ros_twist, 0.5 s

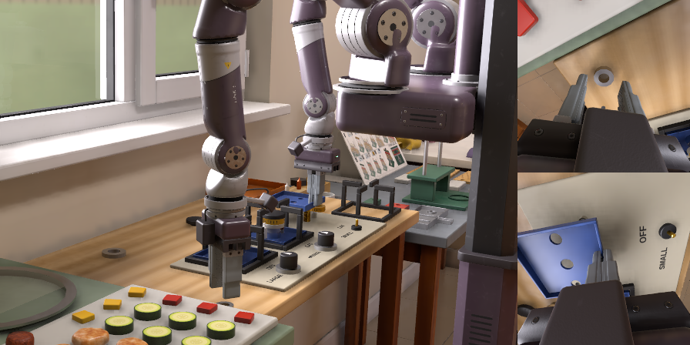R 311 -169 64, 0 0 -100, -100 1 0, 2. L 217 408 47, -1 -1 -100, 81 -59 0, 45. Base. Camera -432 1540 514, 45 -87 -21, -88 -47 3

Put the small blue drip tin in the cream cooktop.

right_twist: {linear: {x: -0.054, y: -0.013, z: -0.009}, angular: {x: 0.00, y: 0.00, z: 0.00}}
right_gripper: {position: 0.000}
left_twist: {linear: {x: 0.000, y: 0.000, z: 0.000}, angular: {x: 0.00, y: 0.00, z: 0.00}}
left_gripper: {position: 0.045}
cmd_vel: {linear: {x: 0.000, y: 0.000}, angular: {z: 0.000}}
